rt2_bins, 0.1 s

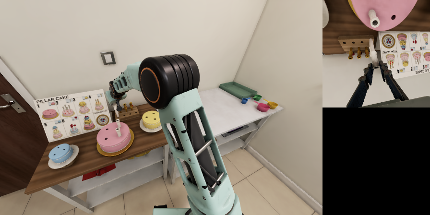R 615 459 240, 56 47 -68, -65 76 -1, 23. Base. Camera 7 135 650, 80 0 -60, 0 -100 0

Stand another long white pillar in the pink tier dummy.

0 109 130 132 129 128 138 232 128 128 128
